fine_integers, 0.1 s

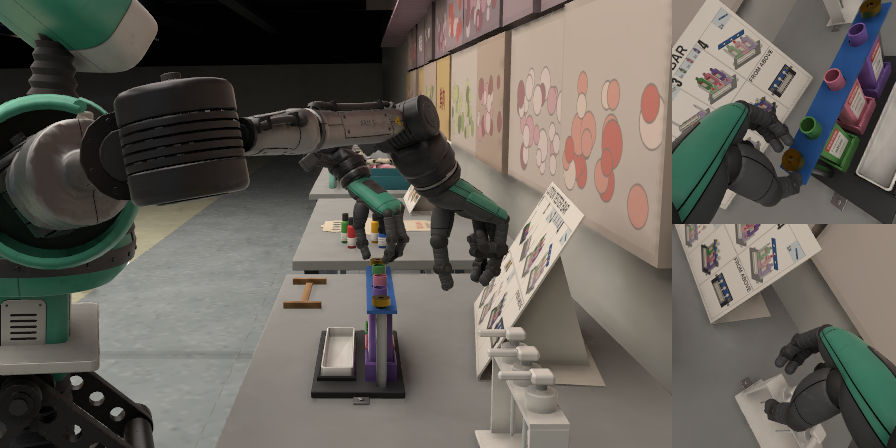R 518 -261 1065, 0 0 -100, 98 21 0, 38, tips 15 20 125, 24 74 125, 7 74 126, -10 40 66, -22 40 59. L 551 133 1011, 0 1 -100, -58 81 1, 31, tips 15 -24 124, 24 -70 125, 7 -70 125, -10 -40 62, -22 -40 55. Base. Camera 83 -1092 1297, 30 94 -17, 95 -31 -1
51827,-26134,106528,-19777,-24398,22,3811,1483,2044,12454,2411,7351,12511,650,7359,12552,-986,4003,6592,-2165,3953,5902,55086,13257,101133,-9588,29862,141,3144,1509,-2365,12401,2376,-6995,12498,655,-7024,12486,-993,-4034,6202,-2181,-4006,5482,0,0,0

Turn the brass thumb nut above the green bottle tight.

51826,-26134,106533,-19782,-24402,23,3808,1500,2052,12456,2414,7355,12509,648,7365,12548,-989,3995,6591,-2170,3968,5900,55007,13223,101196,-15365,27378,22,3179,1517,-2339,12404,2376,-6926,12500,657,-6987,12462,-993,-4034,6402,-2099,-3970,5724,5,12,2
